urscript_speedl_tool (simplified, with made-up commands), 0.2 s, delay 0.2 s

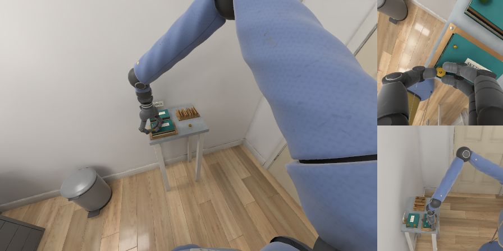R -225 542 584, -1 100 0, 73 1 69, 9, tips 0 -18 158, 15 14 160, -15 13 160. Base. Camera 588, 0 65 76, 100 0 0

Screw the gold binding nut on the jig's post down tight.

speedl(in_tool([0.002, -0.001, 0.000, -0.01, 0.01, 1.93]), a=5)
rq_move(255)
set_thumb([0.000, 0.000, 0.000])
set_index([0.000, 0.000, 0.000])
set_middle([0.000, 0.000, 0.000])
set_base([0.000, 0.000, 0.00])
